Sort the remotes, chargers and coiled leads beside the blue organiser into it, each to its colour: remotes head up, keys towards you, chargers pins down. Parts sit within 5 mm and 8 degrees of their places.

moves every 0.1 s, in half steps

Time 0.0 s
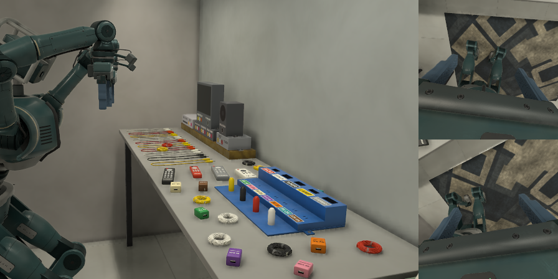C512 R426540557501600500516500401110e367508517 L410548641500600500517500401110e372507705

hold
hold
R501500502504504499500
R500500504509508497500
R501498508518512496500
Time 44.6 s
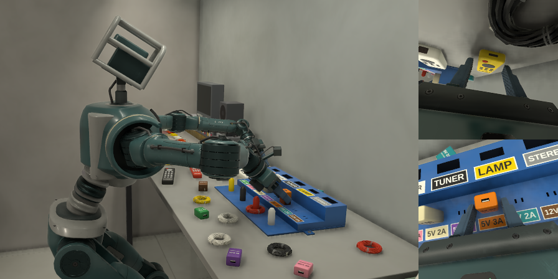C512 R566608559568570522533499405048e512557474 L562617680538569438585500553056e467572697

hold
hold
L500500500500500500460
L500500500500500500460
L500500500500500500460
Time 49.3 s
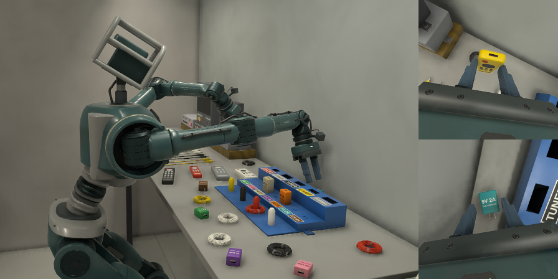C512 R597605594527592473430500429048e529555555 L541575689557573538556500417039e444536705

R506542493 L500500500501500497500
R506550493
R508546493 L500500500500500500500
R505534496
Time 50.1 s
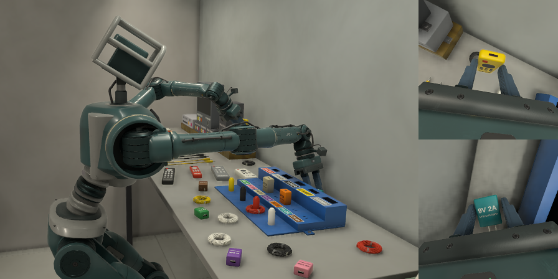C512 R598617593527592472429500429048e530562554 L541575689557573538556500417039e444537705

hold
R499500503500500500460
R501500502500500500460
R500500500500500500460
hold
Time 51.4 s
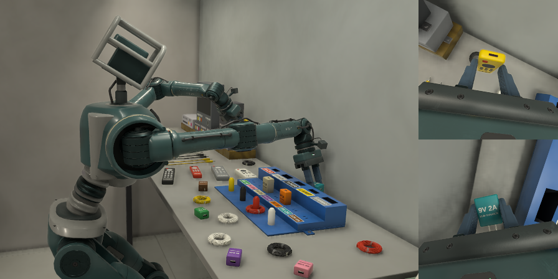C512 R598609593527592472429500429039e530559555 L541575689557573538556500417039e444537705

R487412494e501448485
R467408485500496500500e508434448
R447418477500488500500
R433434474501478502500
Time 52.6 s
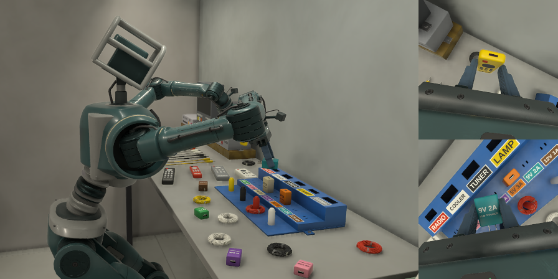C512 R555588577538592492479500402039e528542507 L541575689557573538556500417039e444537705

R431546474499492503500e493514464
R455550482e496512478
R478542491
hold
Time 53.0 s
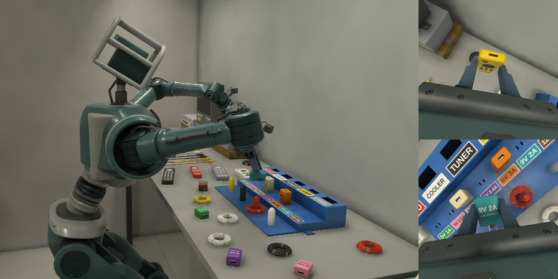C512 R547596574538592492481500402039e527544502 L541575689557573538556500417039e444537705

R497506499
hold
hold
B499499498
B496494492
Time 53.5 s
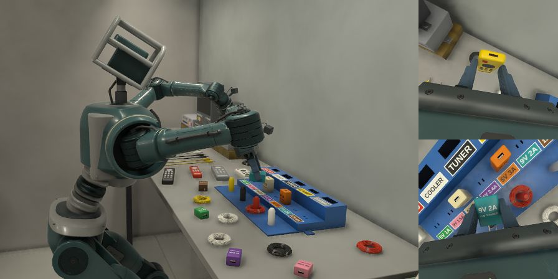C512 R547597574538592492481500402039e527545502 L541575689557573538556500417039e444537705

B491486482
R499500498 B486478473
B481473464
B479469460
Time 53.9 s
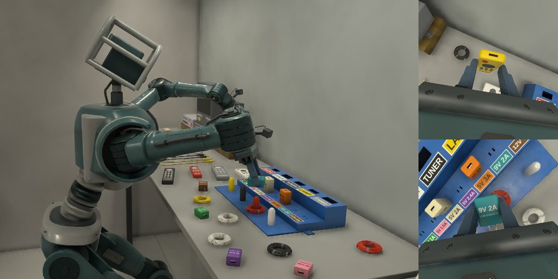C512 R544597556537592490474500403039e519545486 L546575672560573534549500413039e450537694

B477467457
B478468457
B479470459
B482474465
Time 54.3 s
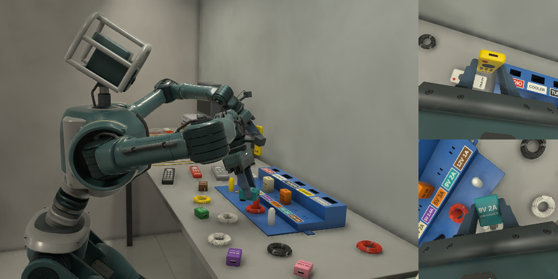C512 R535597526536592486462500407039e502545460 L552575640563573526538500408039e460537675

B485479472
B490486482
B496494492
hold
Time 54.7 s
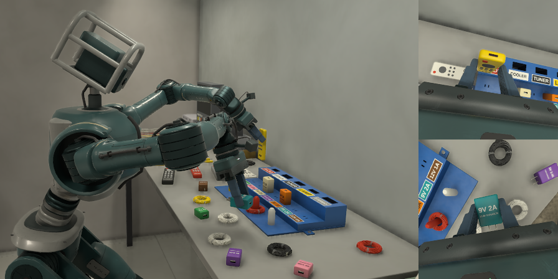C512 R530597512535592484457500410039e493545448 L553575625565573523533500406039e463537665

hold
hold
hold
hold
hold
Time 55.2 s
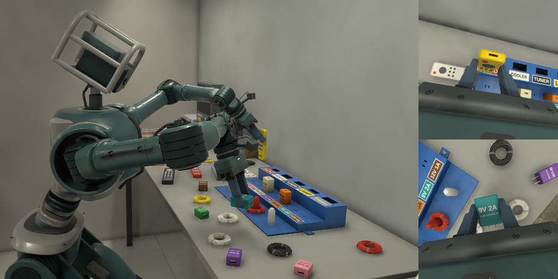C512 R530597513535592483457500410039e493545448 L553575626565573522533500406039e463537665

R498516501
R498534501
R496552500
R496562500
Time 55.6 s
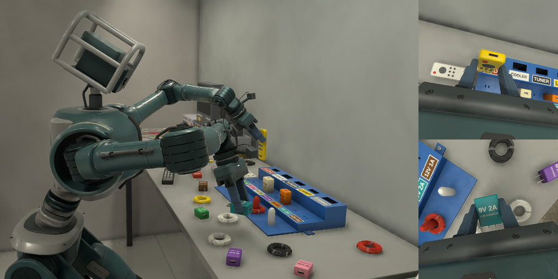C512 R530603513535592483457500410039e494548448 L553575626565573522533500406039e463537665

R496560501
R498548501
R498528501
hold
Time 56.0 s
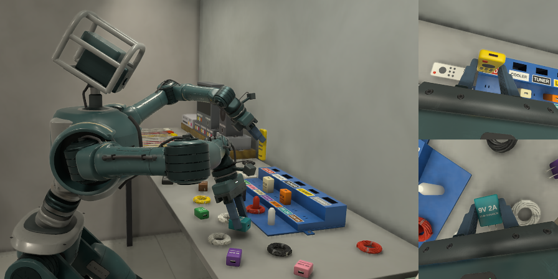C512 R529613513535592483457500410039e495553448 L553575626565573522533500406039e463537665

hold
hold
hold
R500508500
R499516503
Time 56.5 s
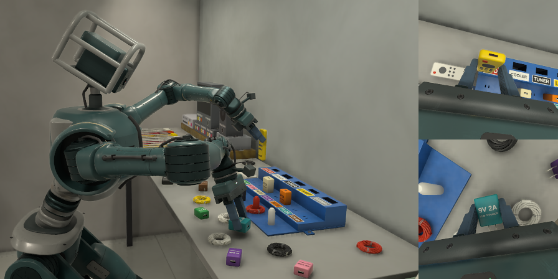C512 R529614513535592483457500410039e495553448 L553575626565573522533500406039e463537665

R499518503
R501514502
R500508500e501496502
hold
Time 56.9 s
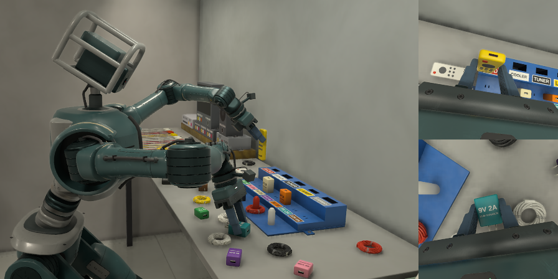C512 R529617513535592483457500410039e496554449 L553575626565573522533500406039e463537665

hold
hold
R500500500500502500517
hold
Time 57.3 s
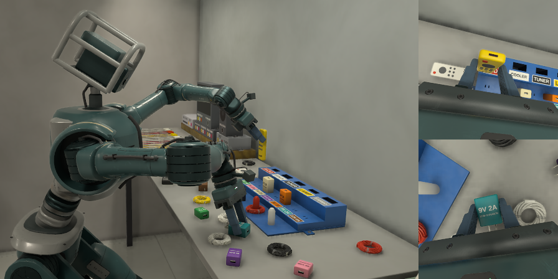C512 R529617513535592483457500410045e496554449 L553575626565573522533500406039e463537665

R500500500500500500500
hold
R498496501 L501500497
R494482502 L506498483
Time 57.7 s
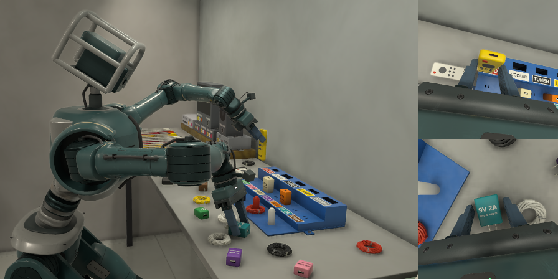C512 R529616513535592483457500410056e496553449 L553575626565573522533500406039e463537665

R489468504 L513496465
R488466507505500509500 L520496444
R489472506509500520500 L525496429
R496480501514500527500 L533494411
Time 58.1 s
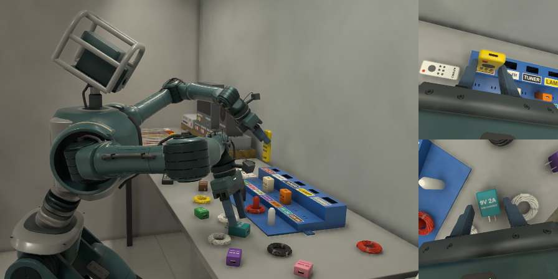C512 R527610514529595486457500410056e495551448 L557575615565573522533500406039e471534658

R500486500516500531500 L536494401
R502488499517500534500 L539496392500502500500
R504488499518500536500 L541498391
R506490498519500534500 L542500393e549494403
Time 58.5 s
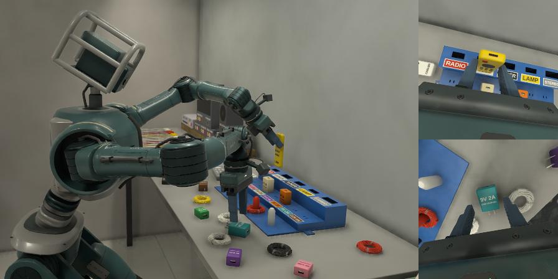C512 R527607514505600497457500410056e494553446 L565574594564573522532500405039e483532641

R506492498519500534500 L540502396e544496399
R506492498516500532500 L541504397
R508492497516500532500 L543508397
R508494497516500532500 L542514406499502498500
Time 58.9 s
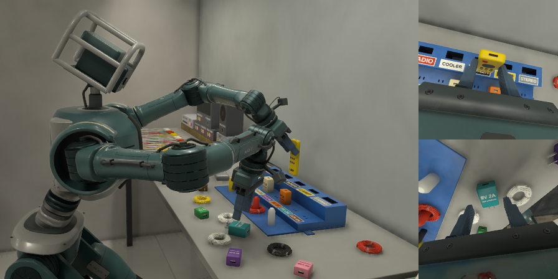C512 R528606514481598510457500410056e495556447 L574575572564573522533500405039e492533618

R507492495517500534500 L538520418
R507492495517500534500 L532526441
R509494495516500532500 L525530463
R508496497516500532500e515512522 L515520484
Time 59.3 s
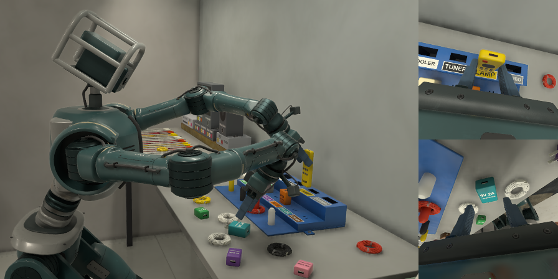C512 R530604512458588521456500410056e497560450 L581580559565573521532500405039e496539603

R508498497516500532500 L505506496
R506502498516500531500
R502506499512500527500
R500506500508500516500
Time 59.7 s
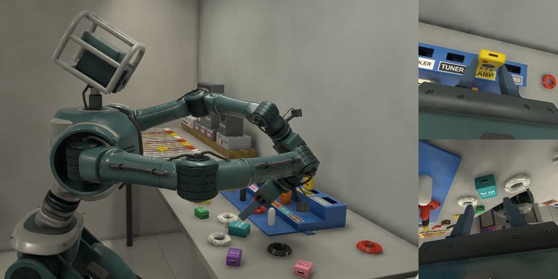C512 R531605512439574530456500410056e500564455 L582581558565573521532499405039e496540602

hold
hold
L500500500
hold
hold
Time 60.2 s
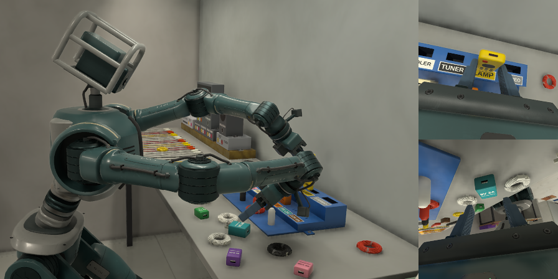C512 R531605512437572531456500410056e501565456 L582581558565573521532499405039e496540602

L520504508
L536508512502500499500
R500500500 L531510510
L511508502
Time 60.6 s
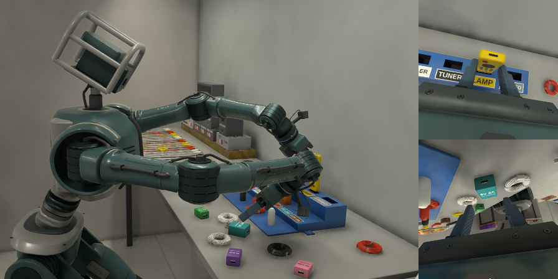C512 R531605512438572531456500410056e501565456 L587583560565573522532500405039e497542600

L502508499
L500514500
L500522500
L498530501
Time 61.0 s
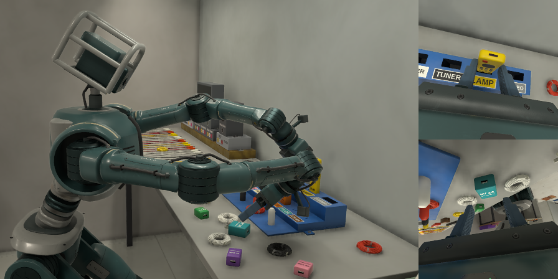C512 R531605512438572531456500410056e500565456 L587587560565573522532500405039e497544600

L498538501
L500544500
L500544500
L500540500
